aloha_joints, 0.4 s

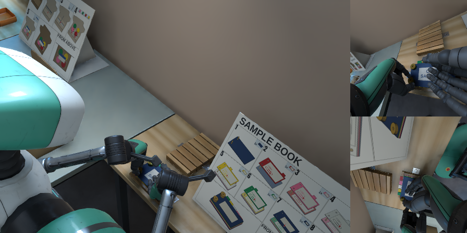R joints 16 5 -28 110 26 -81 153, 477 55 64, 48 84 -27, -13 -24 -96, 17, tips 15 31 125, 21 63 125, 4 63 125, -12 63 121, -28 65 110. L joints 17 21 -37 121 -15 -100 65, 446 131 37, 4 2 -100, -87 -49 -4, 6, tips 16 -31 124, 15 -61 126, 7 -44 67, -9 -40 58, -21 -39 53. Torso joints 220. Base. Camera -54 -510 1000, 52 52 -68, 73 -68 4
[0.303, 0.363, -0.654, 2.109, -0.263, -1.739, 1.133, 0.06, 0.016, -0.031, 0.124, 0.015, -0.061, 0.126, 0.007, -0.044, 0.067, -0.009, -0.040, 0.058, -0.021, -0.039, 0.053, 0.279, 0.088, -0.493, 1.922, 0.452, -1.407, 2.668, 0.17, 0.015, 0.031, 0.125, 0.021, 0.063, 0.125, 0.004, 0.063, 0.125, -0.012, 0.063, 0.121, -0.028, 0.065, 0.110, 0.220, 0.000, 0.000, 0.000]

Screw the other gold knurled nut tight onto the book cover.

[0.307, 0.776, -0.580, 2.177, 0.455, -1.138, 0.449, 0.00, 0.016, -0.042, 0.120, 0.017, -0.048, 0.122, 0.007, -0.045, 0.063, -0.010, -0.041, 0.057, -0.021, -0.040, 0.051, 0.273, 0.090, -0.491, 1.918, 0.455, -1.392, 2.662, 0.19, 0.015, 0.031, 0.125, 0.021, 0.063, 0.125, 0.003, 0.066, 0.126, -0.012, 0.063, 0.121, -0.028, 0.065, 0.110, 0.221, 0.000, 0.000, 0.000]
